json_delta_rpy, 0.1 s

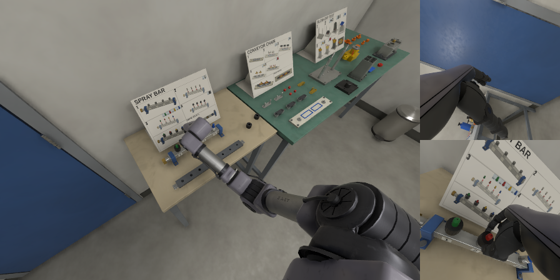R 574 -384 941, 0 1 -100, 90 -44 -1, 12, tips 14 28 124, 22 67 126, 5 43 66, -12 41 58, -27 38 53. L 502 376 929, 42 55 -72, -89 9 -45, 96, tips 15 12 123, 26 -105 124, 5 -106 125, -16 -106 122, -40 -102 103. Base. Head -53 56. Camera 203 -56 1655, 34 -44 -83, -80 -60 0

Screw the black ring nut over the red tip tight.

{"right": {"position": {"x": -0.3, "y": 0.1, "z": 0.0}, "rotation": {"roll": 0.1, "pitch": 0.0, "yaw": -11.1}, "grip": 0.00, "thumb": {"thumb_x": 0.2, "thumb_y": -1.5, "thumb_z": 0.2}, "index": {"index_x": 0.0, "index_y": 1.7, "index_z": -0.1}, "middle": {"middle_x": 0.0, "middle_y": 0.0, "middle_z": -1.0}, "ring": {"ring_x": -0.1, "ring_y": 0.8, "ring_z": -1.6}}}
